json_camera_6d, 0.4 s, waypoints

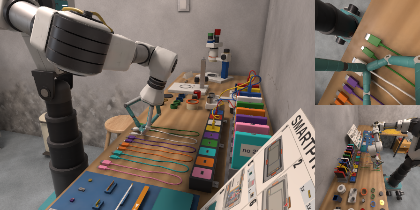R -69 106 883, -31 84 44, 90 42 -16, 3, tips 0 -9 164, 6 1 168, -8 3 167. Base. Camera 409, -1 -93 -36
{"arm": {"position": [-0.069, 0.106, 0.883], "rotation": [0.315, -0.344, 0.885, 0.896, 0.416, -0.157], "gripper": 0.003, "thumb": [0.000, -0.009, 0.164], "index": [0.006, 0.001, 0.168], "middle": [-0.008, 0.003, 0.167]}, "base": [0.000, 0.000, 0.000]}

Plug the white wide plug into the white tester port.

{"arm": {"position": [-0.069, 0.072, 0.869], "rotation": [0.315, -0.343, 0.885, 0.896, 0.415, -0.157], "gripper": 0.000, "thumb": [0.000, -0.008, 0.164], "index": [0.000, -0.001, 0.164], "middle": [-0.001, 0.000, 0.164]}, "base": [0.000, 0.000, 0.000]}
